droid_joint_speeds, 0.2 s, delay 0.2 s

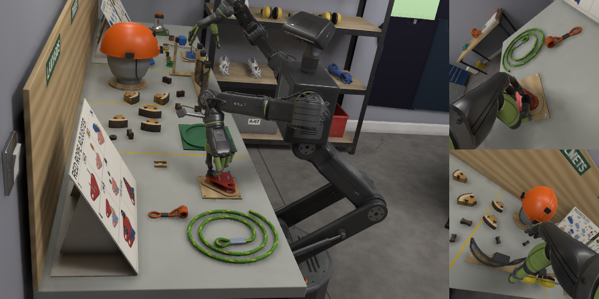R joints 123 67 -74 113 -89 104 -130, 395 -305 1080, 0 1 -100, 100 -9 0, 96, tips 15 -12 123, 21 106 124, 4 106 125, -13 107 122, -28 104 102. L joints 138 64 -138 105 85 -110 138, 390 463 891, 0 -1 -100, 33 -94 1, 10, tips 16 -29 107, 18 -63 109, 6 -45 63, -10 -43 56, -22 -42 51. Torso joints 261. Base. Camera 570 1849 1659, -13 -89 -44, -99 9 12

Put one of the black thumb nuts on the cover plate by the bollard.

[0.00, -0.01, 0.00, -0.01, 0.00, 0.00, 0.00, 0.00, 0.000, 0.000, 0.000, 0.000, 0.000, 0.000, 0.000, 0.000, 0.000, 0.000, 0.000, 0.000, 0.000, 0.000, 0.000, -0.01, 0.29, 0.18, 0.24, -0.39, 0.07, -0.62, 1.00, 0.000, 0.000, 0.000, 0.000, 0.000, 0.000, 0.000, 0.000, 0.000, 0.000, 0.000, 0.000, 0.000, 0.000, 0.000, -0.002, 0.000, 0.000, 0.00]
